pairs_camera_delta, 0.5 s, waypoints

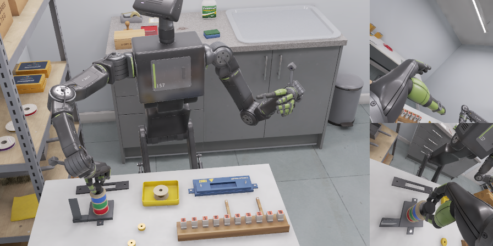R -314 224 1496, 2 81 58, 27 -56 78, 26, tips 14 26 124, 24 68 125, 5 66 125, -10 42 56, -22 42 51. L 295 -79 1477, -90 19 -39, -42 -25 87, 96, tips 15 12 123, 21 -106 124, 4 -106 125, -13 -107 122, -28 -104 102. Base. Camera 2023, -3 -82 -58

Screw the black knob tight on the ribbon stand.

R: position x=-3 y=+0 z=+1 rotation rx=+0.9 ry=+52.3 rz=+37.5 grip=-15 thumb thumb_x=+6 thumb_y=+38 thumb_z=-17 index index_x=-3 index_y=-21 index_z=-7 middle middle_x=+0 middle_y=-19 middle_z=-9 ring ring_x=+0 ring_y=+0 ring_z=+0 little little_x=+1 little_y=-1 little_z=+0 | L: position x=-1 y=-1 z=+0 rotation rx=-0.1 ry=+0.0 rz=+0.0 | base forward=+0 left=+0 turn_left=+0.0
